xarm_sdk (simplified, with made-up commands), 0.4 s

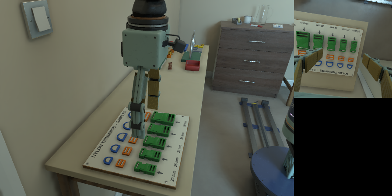R 745 671 152, 1 1 -100, -1 100 1, 134. Camera 605 1148 484, 24 -84 -48, -96 -28 1
arm.set_servo_cartesian([745.1, 671.4, 151.7, 179.5, 0.3, -179.2])
arm.set_gripper_position(648)

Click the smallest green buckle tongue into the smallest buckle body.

arm.set_servo_cartesian([755.1, 657.0, 164.9, 180.0, -0.2, -179.2])
arm.set_gripper_position(850)
